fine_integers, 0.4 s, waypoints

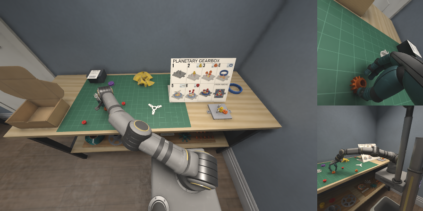R 469 509 35, 0 0 -100, 62 78 0, 27, tips 13 20 105, 20 59 106, 6 59 106. Base. Camera 14 157 616, 61 -2 -79, -4 -100 0
46872,50861,3454,10306,29650,-26,2678,1273,1951,10452,1955,5918,10585,559,5861,10551,0,0,0

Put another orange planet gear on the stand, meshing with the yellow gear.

46934,50930,2523,10302,29655,-14,979,1284,2701,10454,1960,4745,10597,559,4900,10559,3,-17,0
